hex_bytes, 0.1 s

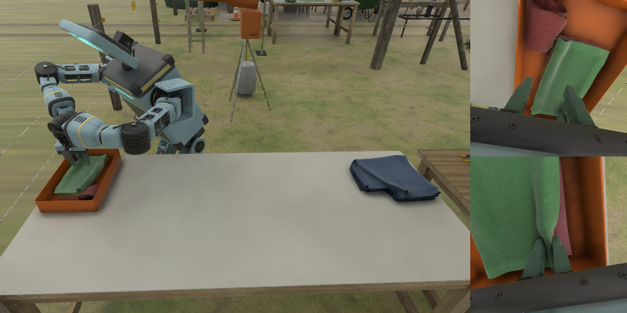R -752 881 1195, 0 100 -9, -100 0 -4, 14. L -650 768 1011, -2 99 17, -100 -1 -5, 50. Base. Camera 931, 1 58 81, 100 -1 0

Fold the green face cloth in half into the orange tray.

7FD801820800800800E088008008008008008008B9800800800
